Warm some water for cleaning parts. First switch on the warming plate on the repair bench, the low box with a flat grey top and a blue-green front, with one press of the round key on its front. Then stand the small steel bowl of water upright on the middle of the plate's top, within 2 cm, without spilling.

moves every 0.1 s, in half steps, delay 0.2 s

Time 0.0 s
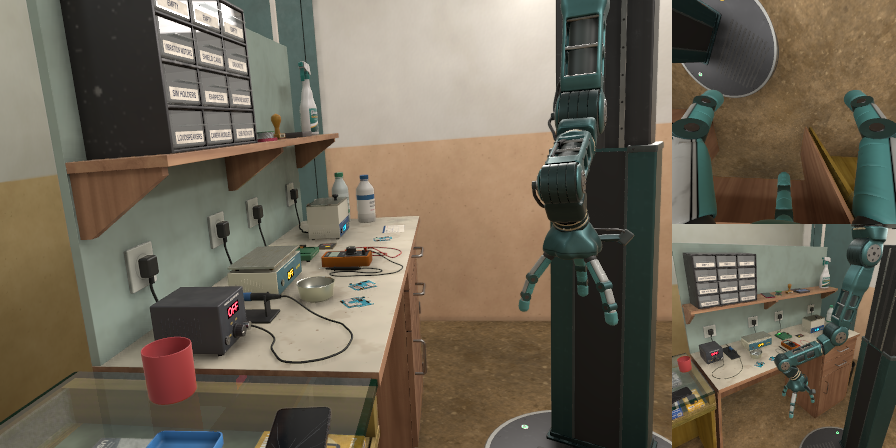C510 R601586478500600500438500421148t500416653i573542653m427542653e622501516

hold
R474498508500492500500
R437496517499478502500
R411494525496470503500
R403490528496466503500
R404484530499466502500
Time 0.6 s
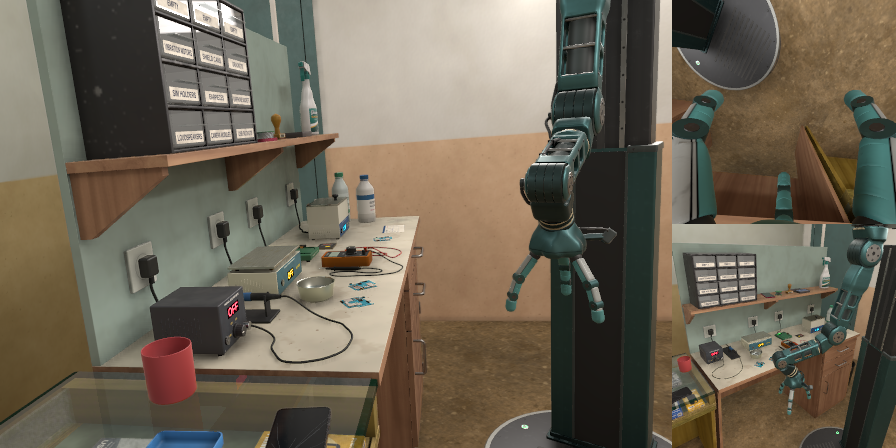C510 R590585481499600498449498414148t500416653i573542653m427542653e618501515

R404478530501466503500
R406474531502466501500
R407470529502466501500
R409466530502466501500
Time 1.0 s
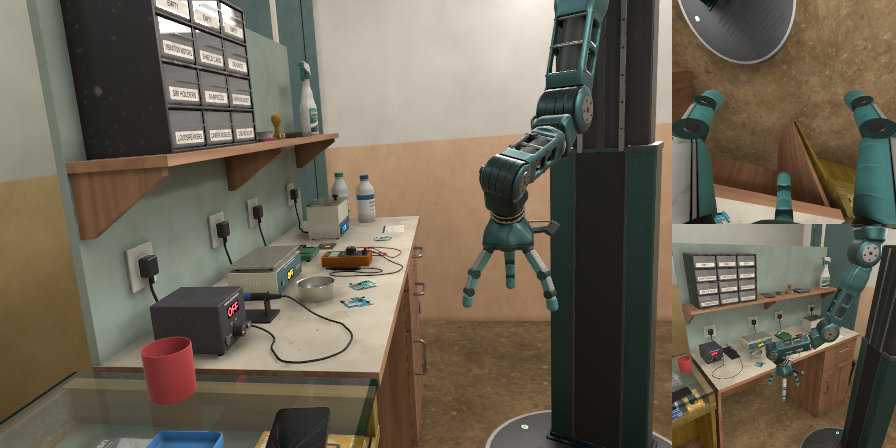C510 R572582487499600498469497405148t500416653i573542653m427542653e613499514

R410464531501466503500
R410462531501468503500
R412458532502468501500
R415456531504468502500
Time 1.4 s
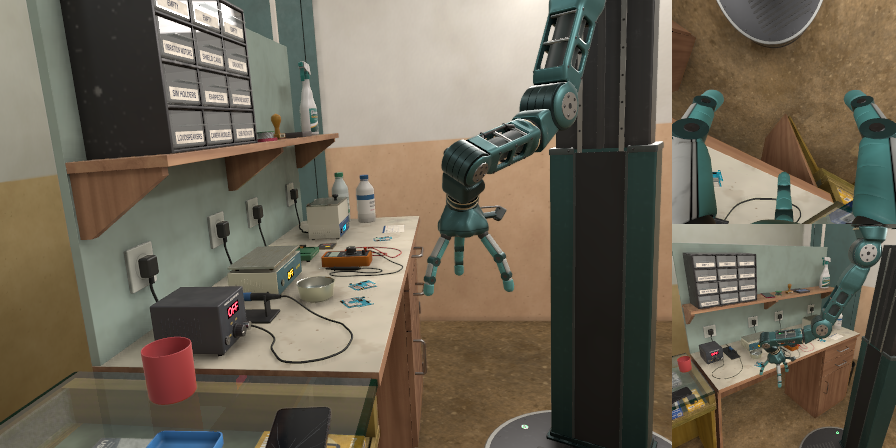C510 R551574495500600498496498400148t500416653i573542653m427542653e603496513

R417456532504468502500
R417454532502468501500
R418452534502468501500
R420452535504468502500
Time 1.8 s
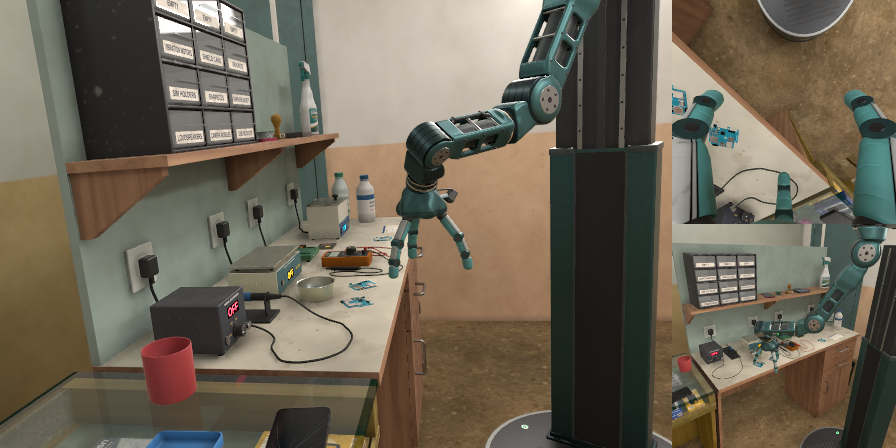C510 R535566501500600499517499401148t500416653i573542653m427542653e596493513

R420452533504468502500
R420450533504468502500
R420448535504468502500
R421448536504468502500
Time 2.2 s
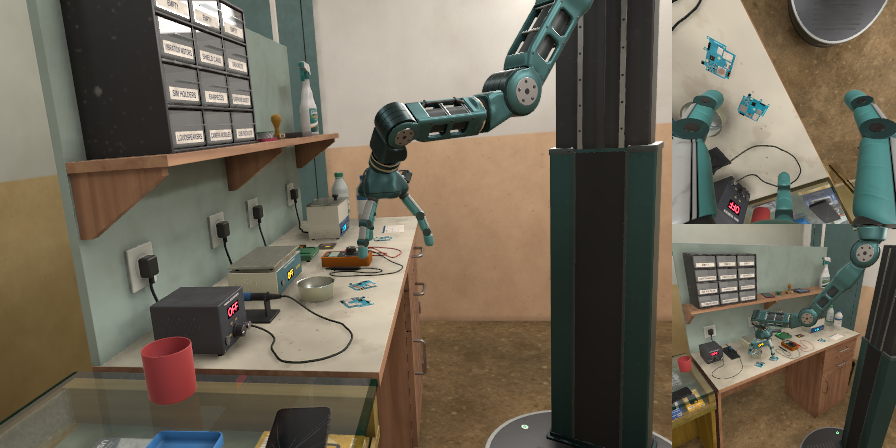C510 R518555508500600501540501408148t500416653i573542653m427542653e587488514

R422448534502466501500
R424448535501466503500
R423448537501466503500
R424448540503466504500
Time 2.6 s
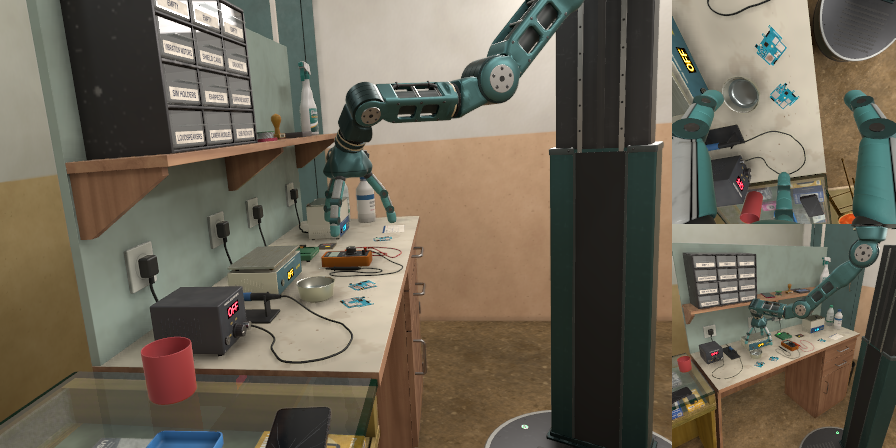C510 R501544516499600503561503421148t500416653i573542653m427542653e577481517

R424448540500466504500
R444462531500474504500
R474482514
hold
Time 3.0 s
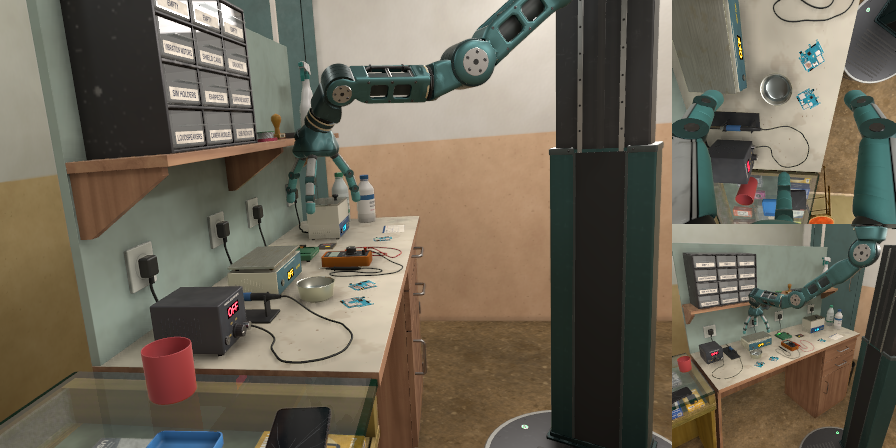C510 R484533525496600503579505439148t500416653i573542653m427542653e565470522

hold
R501500498500500500500
hold
R500500500
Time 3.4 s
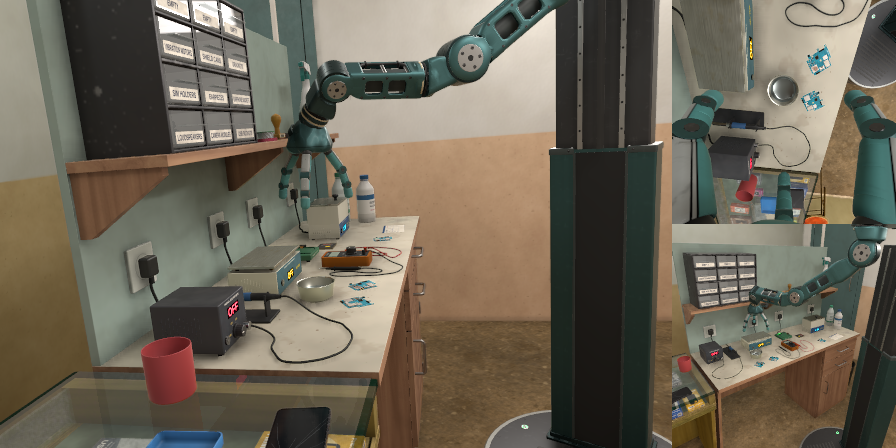C510 R483533525496600503580505440148t500416653i573542653m427542653e565470522

hold
Re502514501
Re502520501
Re502524501
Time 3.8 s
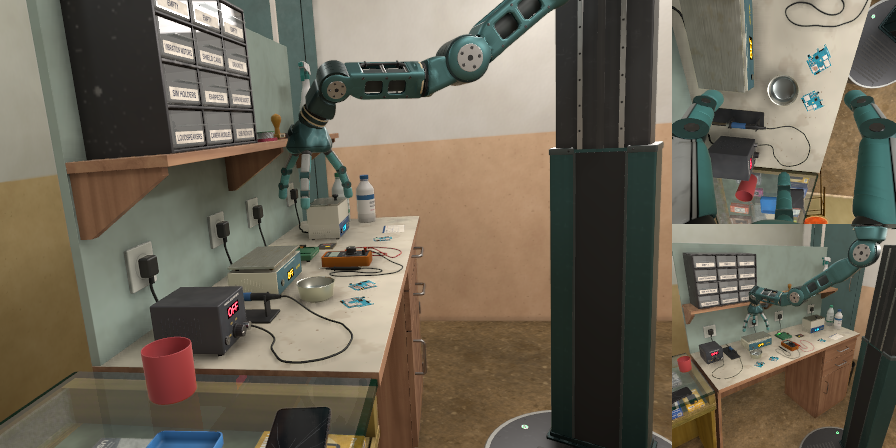C510 R483532525496600503580505440148t500416653i573542653m427542653e565470522

R500496500e502524501
Re500528500
Re500530500
Re498532499
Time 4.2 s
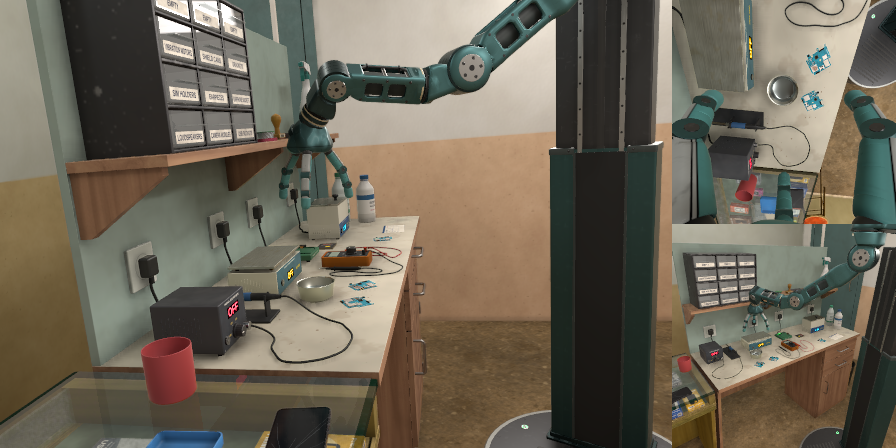C510 R484532525496600503580505440148t500416653i573542653m427542653e565476522

Re496534500
Re496536500
Re494536499
Re494534499
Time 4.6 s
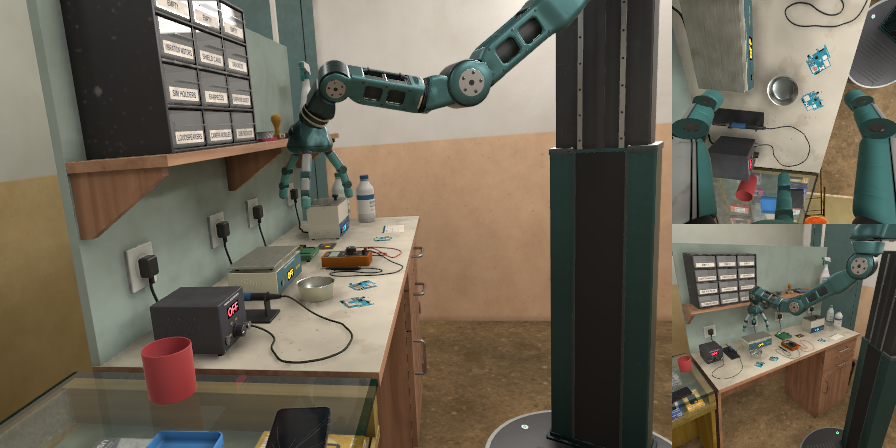C510 R483532525496600503580505440148t500416653i573542653m427542653e565484522

Re494532499
Re492530498
Re492530498
Re492530498
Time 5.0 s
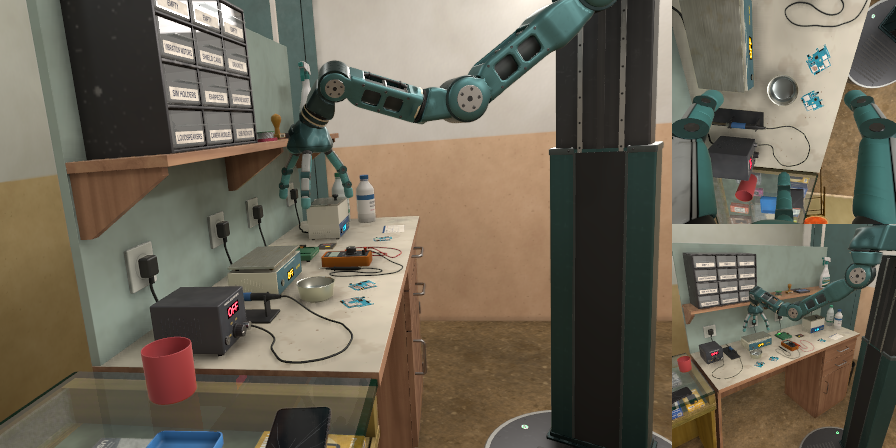C510 R483532525496600503580505440148t500416653i573542653m427542653e564491522

Re490530498
Re490528498
Re490526498
R500500500e490526498
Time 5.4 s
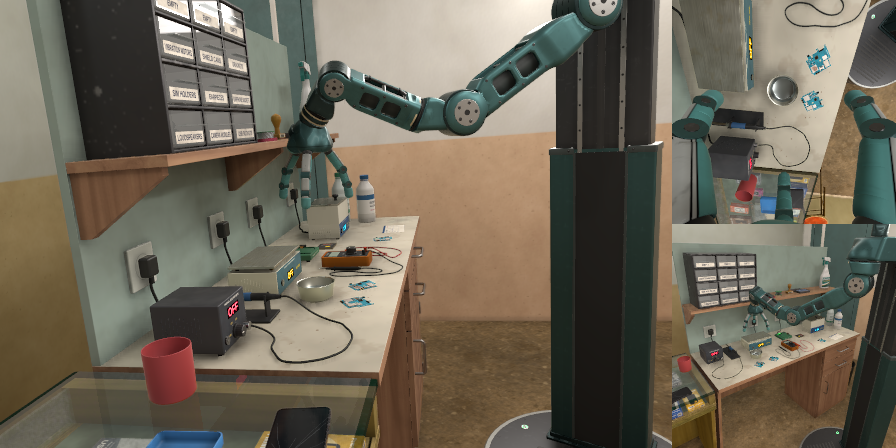C510 R483532525496600503580505440148t500416653i573542653m427542653e562497522

Re489526499
Re490522498
Re492516498
Re494512499
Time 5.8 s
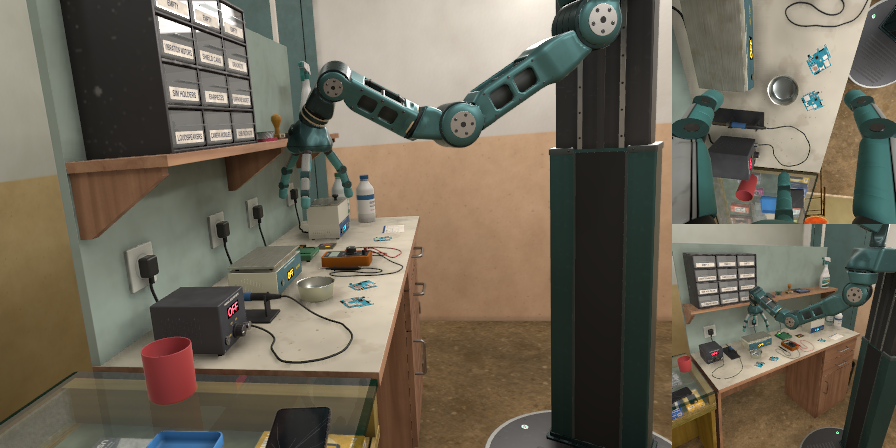C510 R483532525496600503580505440148t500416653i573542653m427542653e560502522

R500502500
Re498508499
hold
hold
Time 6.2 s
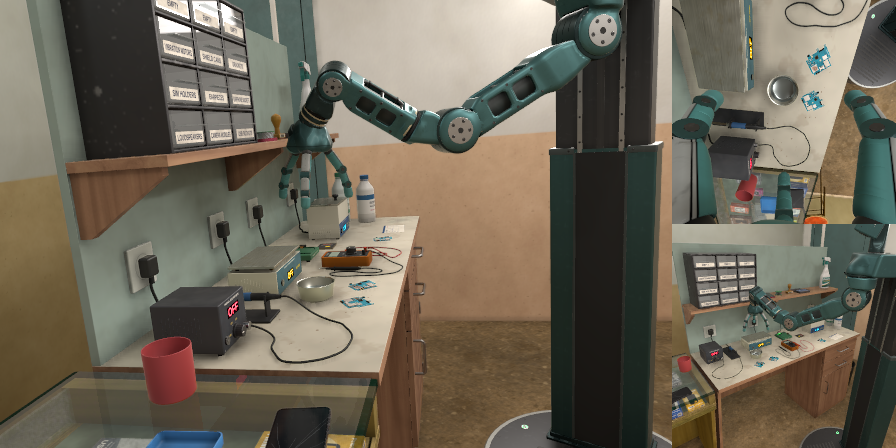C510 R483532525496600503580505440148t500416653i573542653m427542653e559505521

hold
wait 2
R500506500e500508500
R500518500e500520500
R500530500e500532500
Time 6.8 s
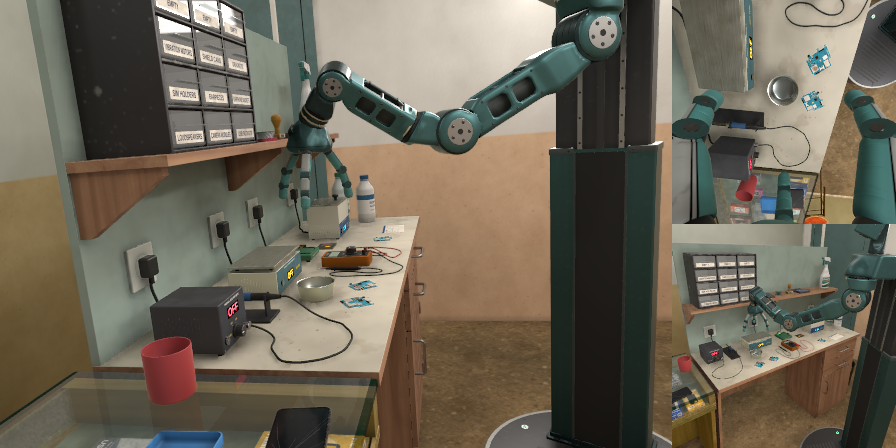C510 R483533525496600503580505440148t500416653i573542653m427542653e558505521

R501540498e500542500
R501550498e502548501
R500558500e504550500
R500552500e504546502
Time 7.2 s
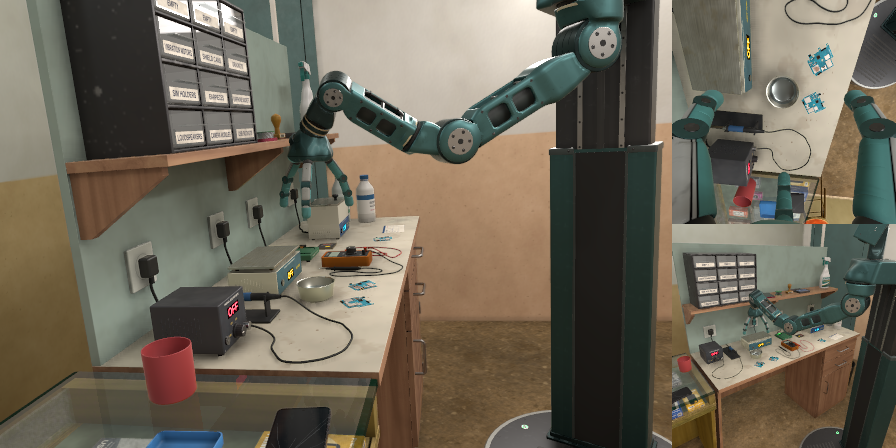C510 R483540525496600503580505440148t500416653i573542653m427542653e559514521

R500542500e500542500
R500540500e500544500
R500544500e500546500
R500546500e502546501
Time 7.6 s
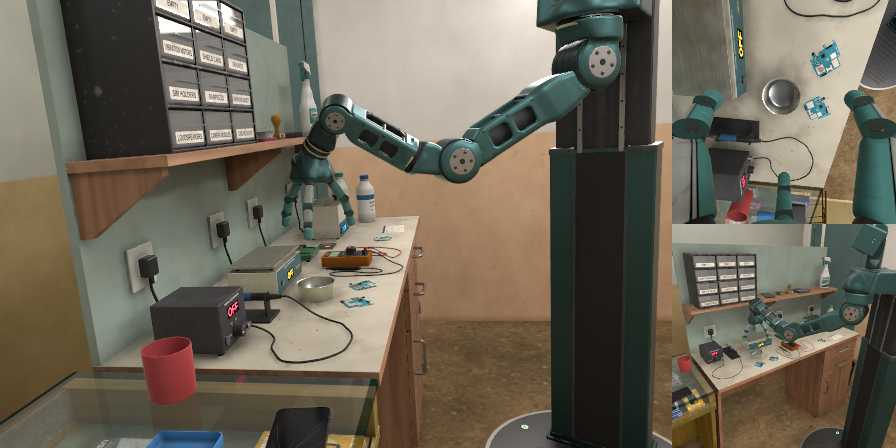C510 R483549525496600503580505440148t500416653i573542653m427542653e559521521

R500544500e502544501
R500542500e500542500
R500542500e500544500
R500542500e500544500
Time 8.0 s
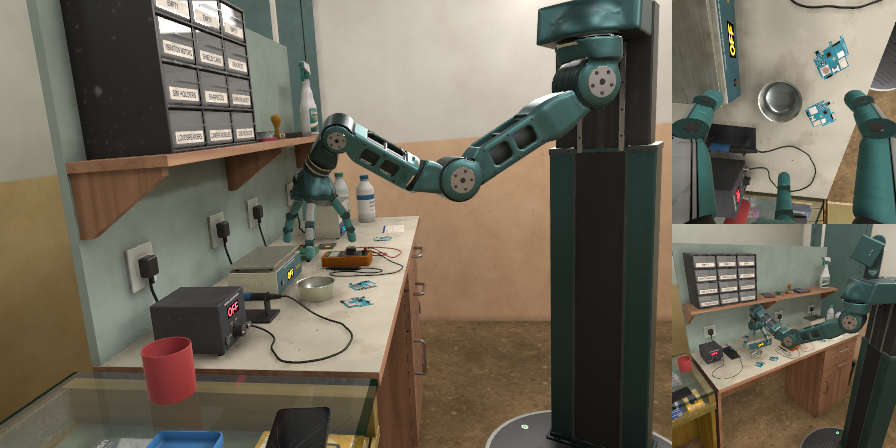C510 R483560525496600503580505440148t500416653i573542653m427542653e559533521

R500542500e500544500
R500540500e500544500
R500532500e498540499
R500520500e498526499
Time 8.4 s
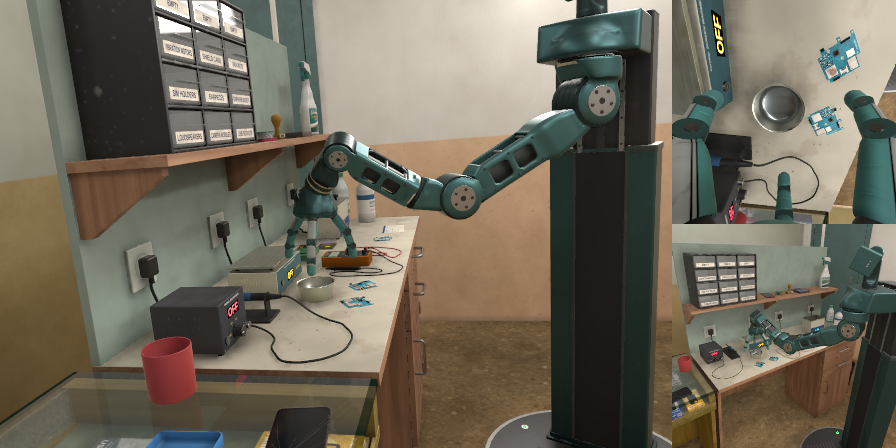C510 R483569525496600503580505440148t500416653i573542653m427542653e559542521

hold
hold
hold
hold
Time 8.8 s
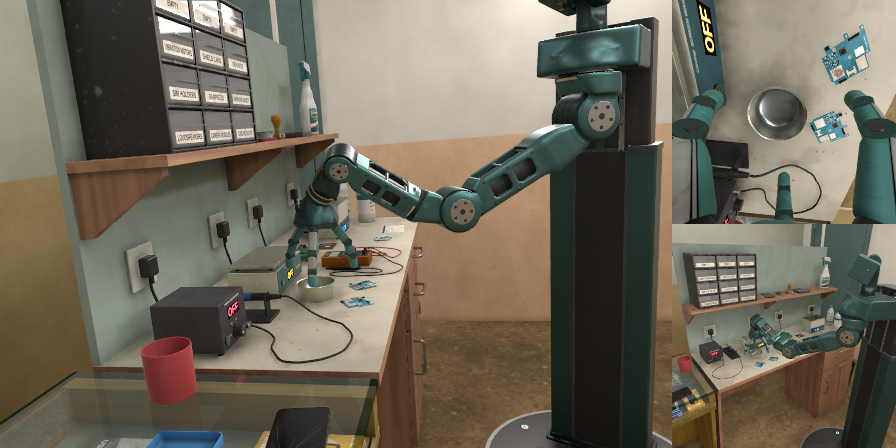C510 R483572525496600503580505440148t500416653i573542653m427542653e558545521

hold
R501520498
R498538499
R498546499
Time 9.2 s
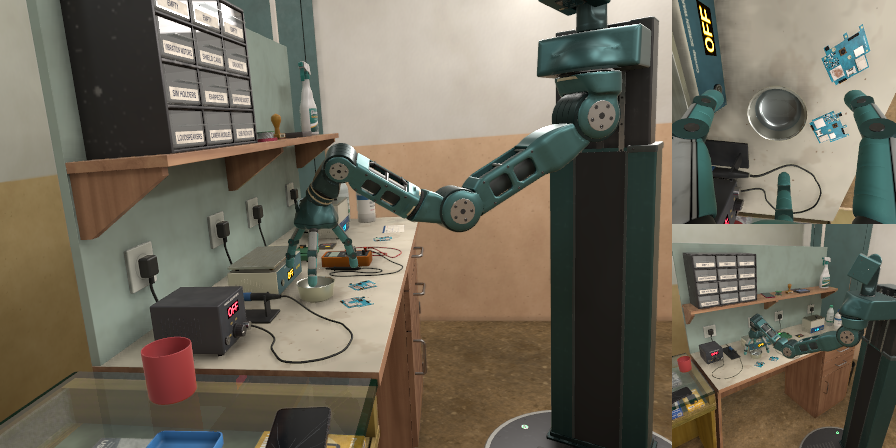C510 R483573525496600503580505440148t500416653i573542653m427542653e558545521

R496540500
R490530502
R488518503
R485508504
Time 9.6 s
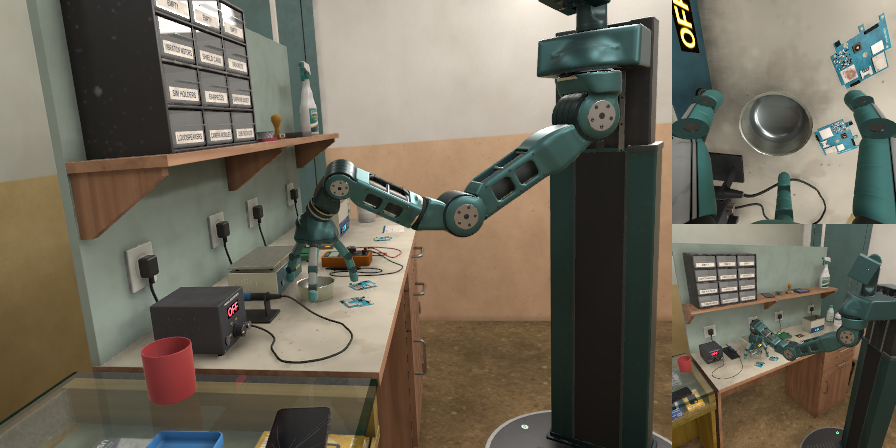C510 R482581525496600503580505440148t500416653i573542653m427542653e560548522

R485502504
R490500502
hold
hold
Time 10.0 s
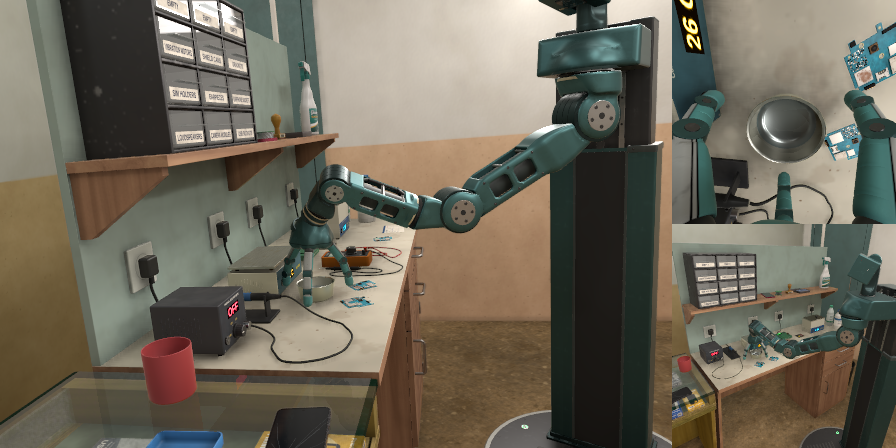C510 R480583526496600503580505440148t500418653i573542653m427542653e559546522

R507500499t500501499i498499500m502499500
R516500499t500503499i496498500m504498500
R513502500503498504500i496498500m504498500
R504502502506498507500t500506500i495497500m505497500
R499504502507500508500t500509500i492495500m508495500
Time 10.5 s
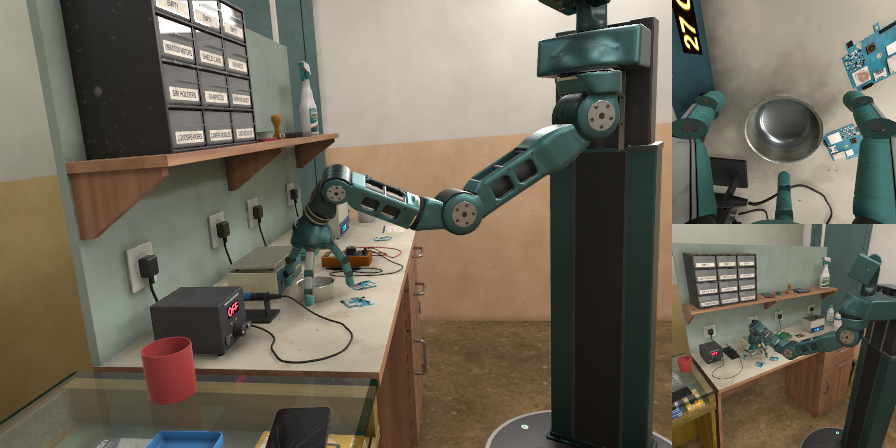C510 R481583526495600503580506440144t500420652i570540653m430540653e560549522

R499504502507500508500t500504502i494496502m506496502
R499504502505500509500t500498500i500500499m500500499
R499502502505500509500t500501499i498499499m502499499
R498500504507500510500t500508499i493496499m507496499
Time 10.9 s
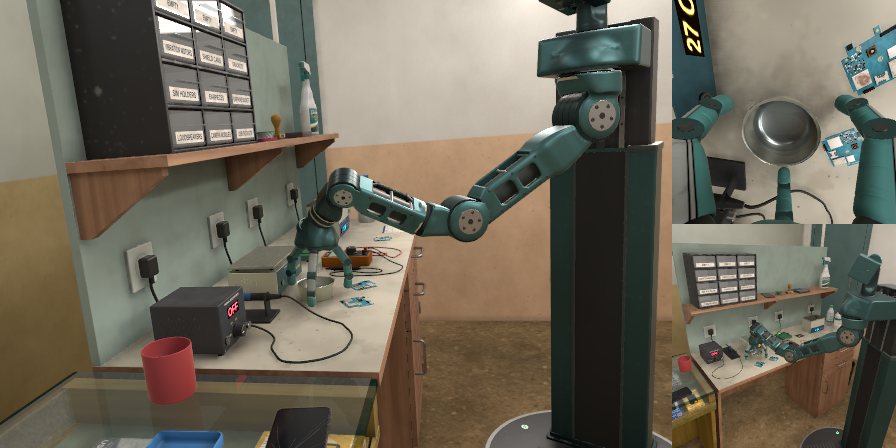C510 R481584526490599508580512441128t500427653i563536653m437536653e562551521

R498502504507500508500t500511500i491495500m509495500
R499502502507500508500t500510500i490494500m510494500
R497502501507500510500t500507500i495497500m505497500
R497502501507500510500t500505500i496498500m504498500
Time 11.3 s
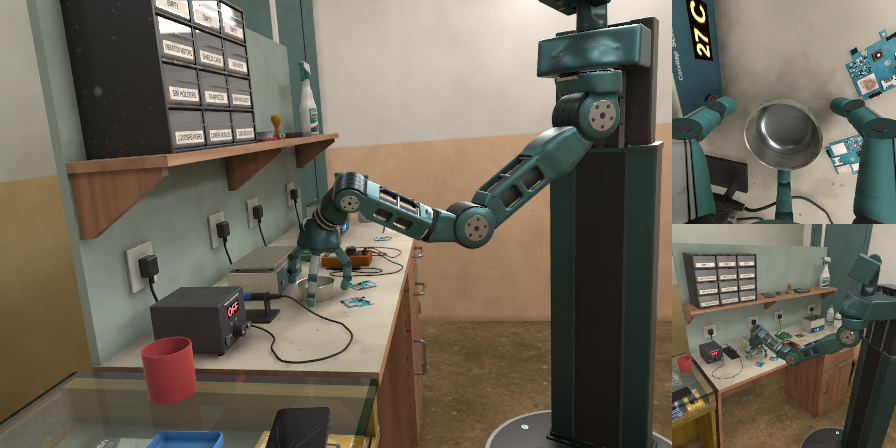C510 R481584527483598513578521442113t500434653i556532653m444532653e565555520

R499500502506500507500t500505500i496498500m504498500
Rt500500501i492495500m508495500
Rt500509500i481489498m519489498
Rt500501500i500500499m500500499
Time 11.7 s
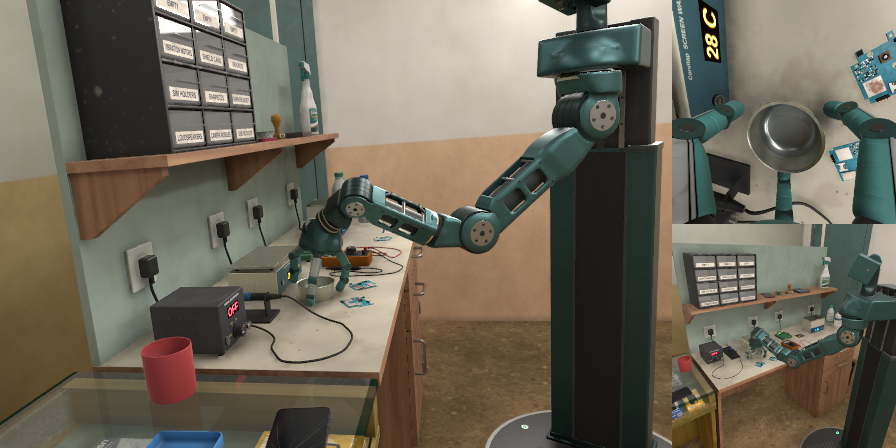C510 R480584527478596517577528443100t500441653i550529653m450529653e567557520

Rt500502499i505503500m495503500
Ri510506501m490506501
Rt500501500i494497501m506497501
Rt500507500i490494500m510494500
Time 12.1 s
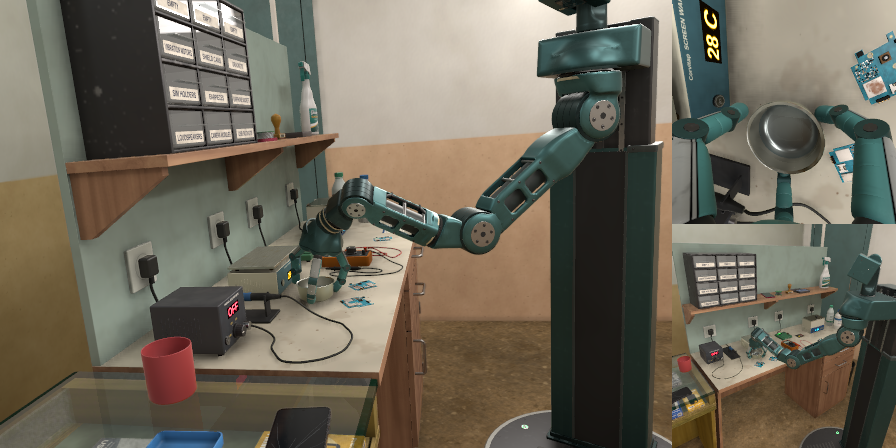C510 R480584527478596517577528443092t500444653i547527652m454527652e567557520

Rt500512500
Rt500512500
Rt500502500i499499500m501499500
Rt500501499i494496499m506497499
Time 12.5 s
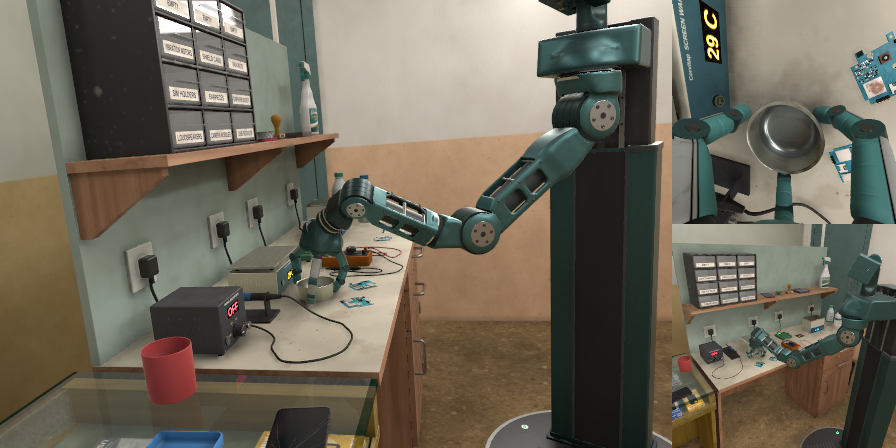C510 R480584527478596517577528443078t500450653i540523653m460523653e567557520

R500500500t500504499i489494498m510494498
hold
Ri491495498
hold
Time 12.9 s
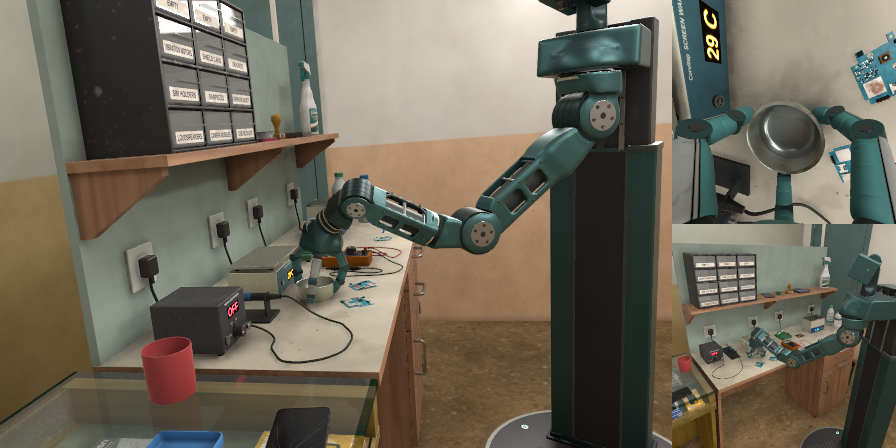C510 R480584527478596517577528443075t500452652i539523653m461522652e567557520

hold
R500490500501496503500
R500480500501492503500
R499468502500490500500
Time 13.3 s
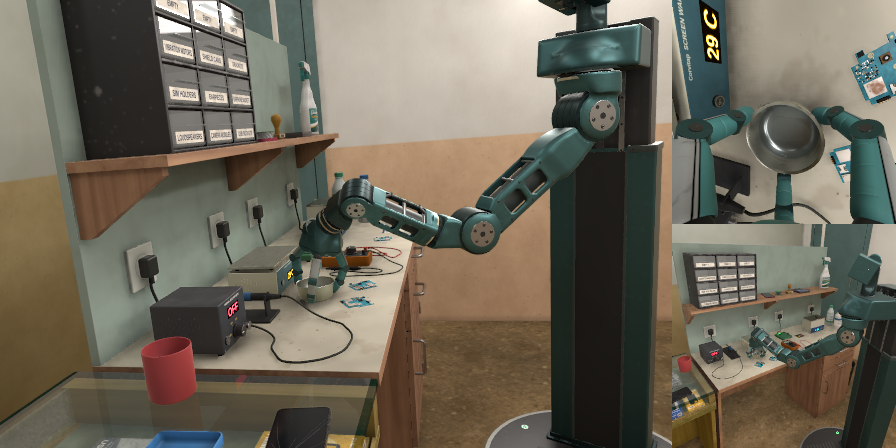C510 R480584527478596517577528443074t500453652i539522652m462522652e567557520

R497456505500490500500
R494444508500490500500
R488438512500488500500
R476432524500488500500
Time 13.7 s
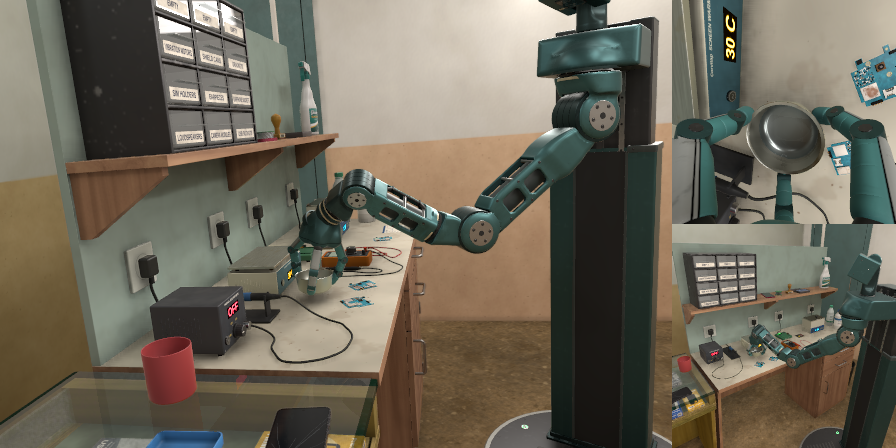C510 R480578528476596516580529448074t500453652i539522652m462522652e566557520

R464434539500490500500
R454446551500490500500
R446462559500490500500t500507499i489494498m510494498
R442480563500490500500
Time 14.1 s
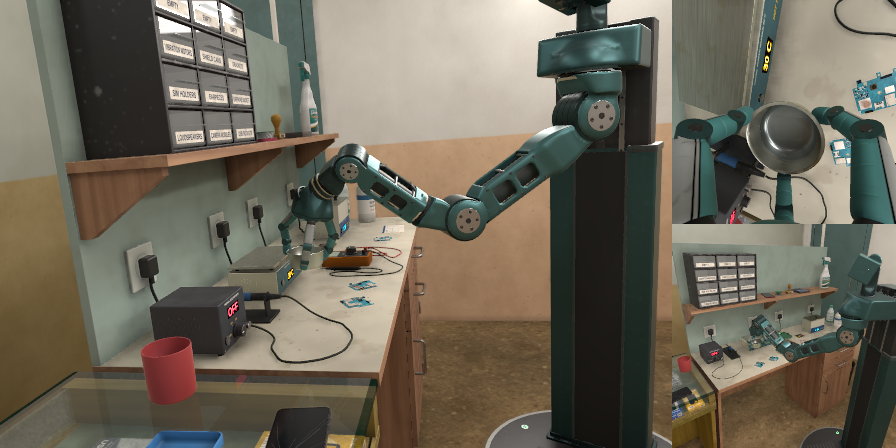C510 R475565533475596514584528455074t500453652i539522652m462522652e560549524

R440492562499490502500
R443502560499490502500
R450506554499488502500
R457508544499488502500
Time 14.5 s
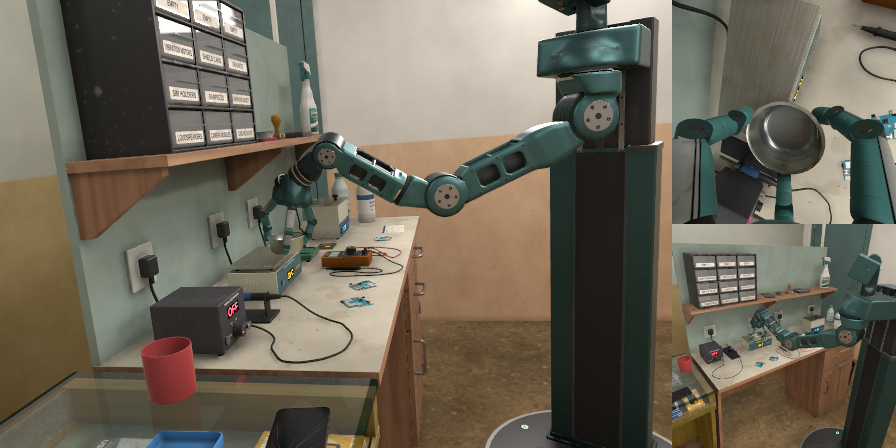C510 R461560547474596511588528462074t500453652i539522652m462522652e552533534

R466508535501490503500
R475508526502490501500
R483508518500490500500
R490508511499494502500
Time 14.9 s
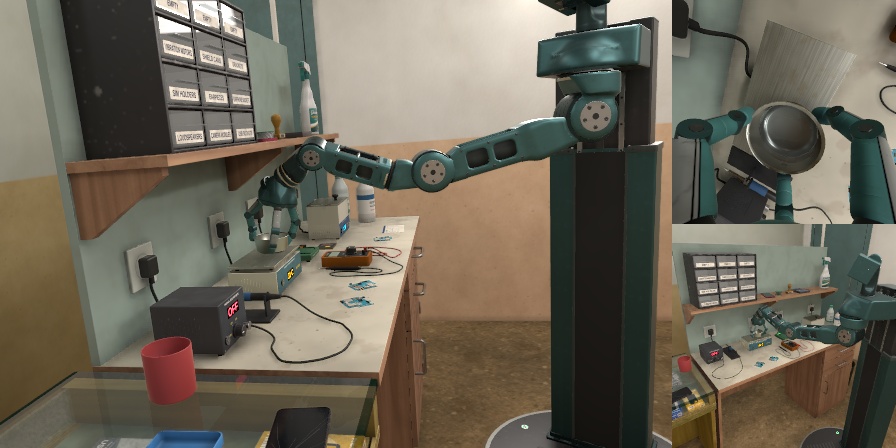C510 R453562556474596509591528469074t500453652i539522652m462522652e549522540

R496510503
R499510497
R499506497
hold
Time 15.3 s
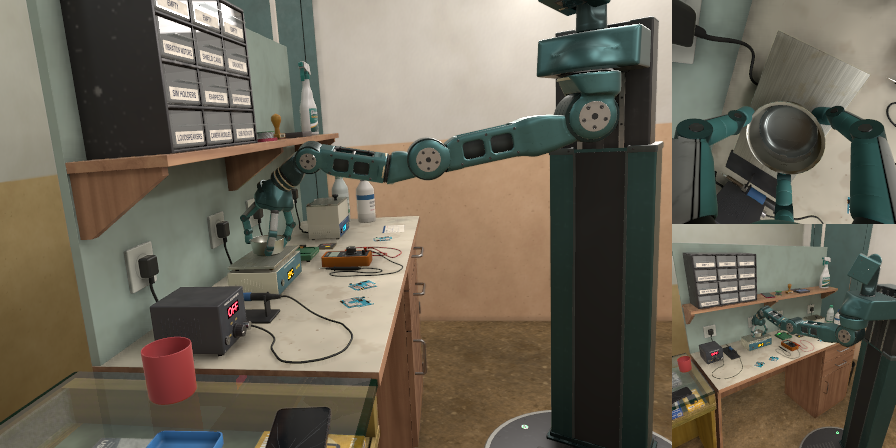C510 R451565558473596508592528472074t500453652i539522652m462522652e548519541

hold
R502500501
hold
Rt500503500i494496499m506497499
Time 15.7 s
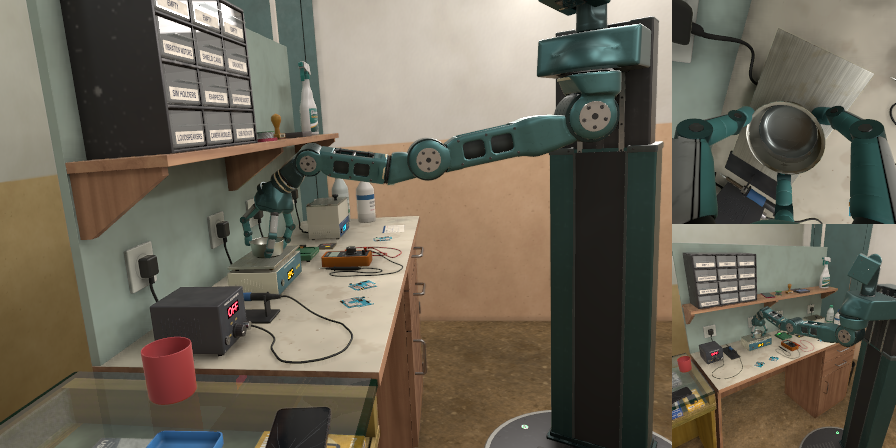C510 R451565558473596508592529472074t500453652i539522652m462522652e548519541

Rt500496500i503501500m497502500
Rt500491500i509505500m490506500
Rt500490500i511506500m489506500
Rt500493500m491505500
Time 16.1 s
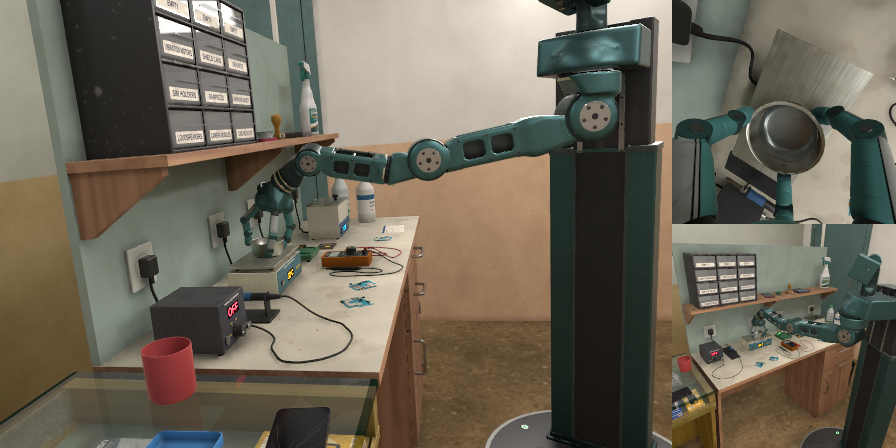C510 R451565558473596508592528472075t500452652i539523652m461522652e548519541

Ri504502500m496502500
hold
Rt500498500i502501500m498501500
R500492500501500503500t500493500i507504500m493504500
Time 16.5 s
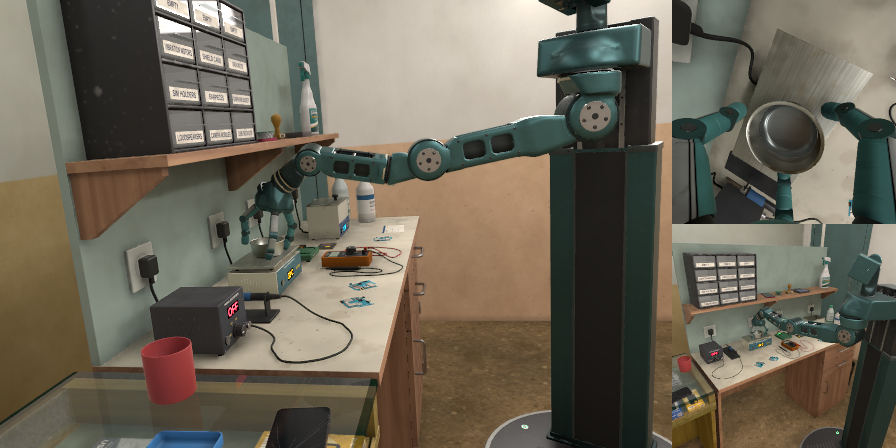C510 R451565558473596508592528472097t500443652i549528653m451528652e549519541

R503482499502502505500t500488500i511506500m489506500
R508470497502504505500t500486500i514508500m486508500
R518462495502504505500t500484500i515509500m485509500
R532458493502504505500t500485500i514508500m486508500
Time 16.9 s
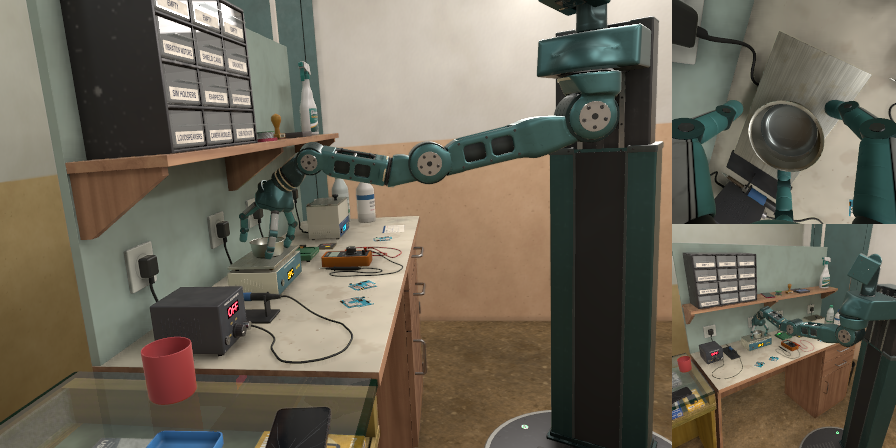C510 R451563558471595509591531472115t500434652i557533653m443533653e549524541

R549460490502504505500
R566464487502504505500t500495500
R577470485503504504500
R575480486
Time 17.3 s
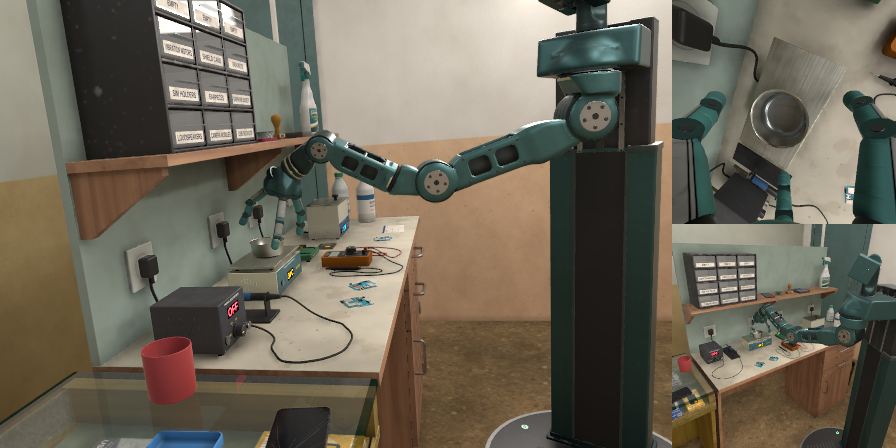C510 R459554556467594511588535469148t500416652i573542653m427542653e554537539

R564484486500500500500
R552490489
R539492492
R522496495
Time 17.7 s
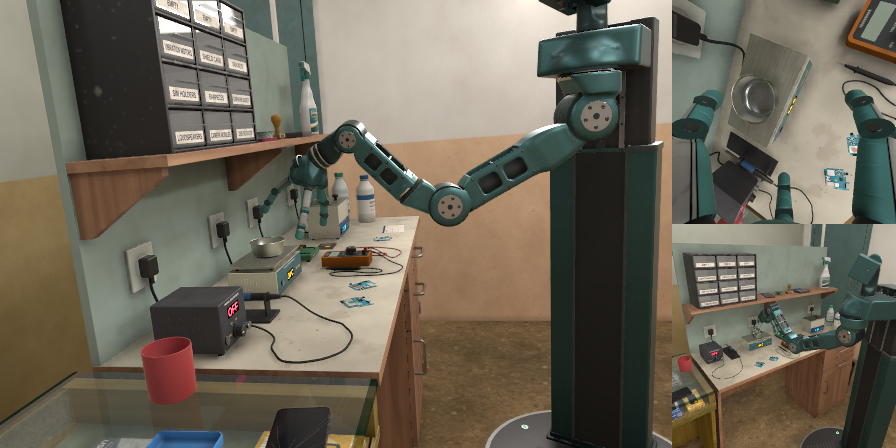C510 R472550554465593513587537469148t500416652i573542653m427542653e558546537

R510498498
hold
hold
hold
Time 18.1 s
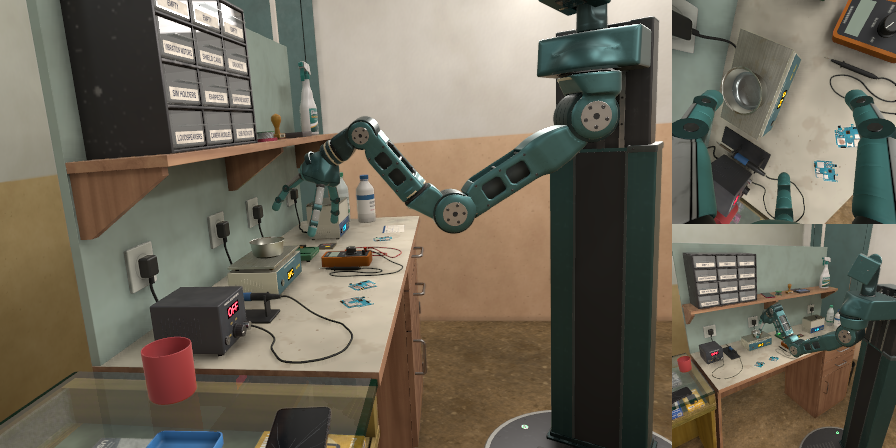C510 R478549552465593513587537469148t500416652i573542653m427542653e560549537

hold
hold
hold
hold
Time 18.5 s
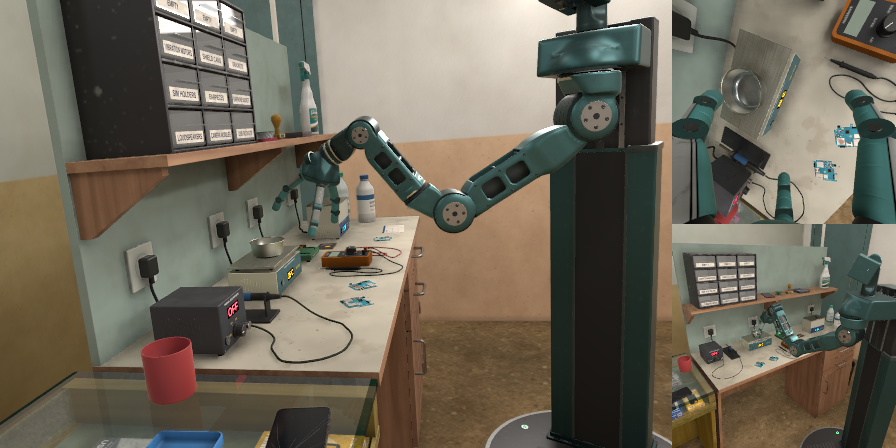C510 R478549552465593513588537469148t500416652i573542653m427542653e560549537

hold
hold
hold
hold
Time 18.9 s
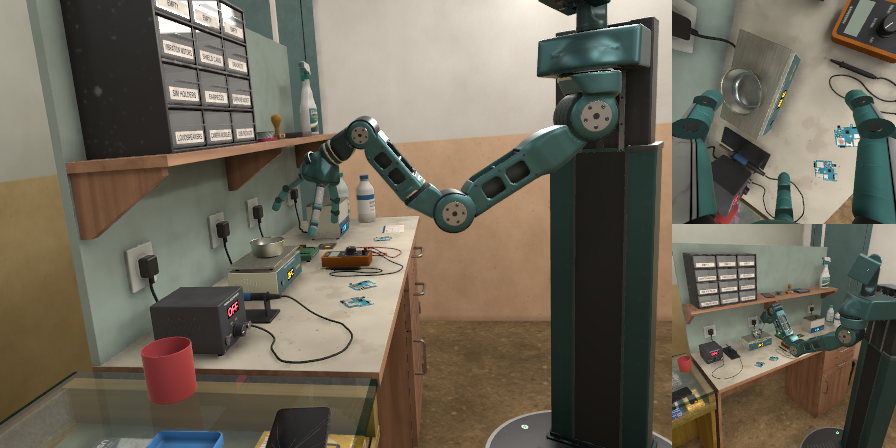C510 R478549552465593513588537469148t500416652i573542653m427542653e560549537

hold
hold
hold
hold
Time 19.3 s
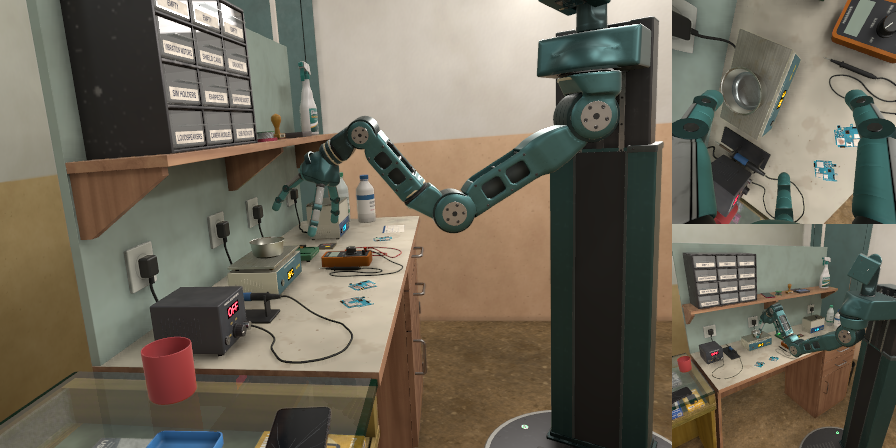C510 R478549552465593513588537469148t500416652i573542653m427542653e560549537

hold
hold
hold
hold
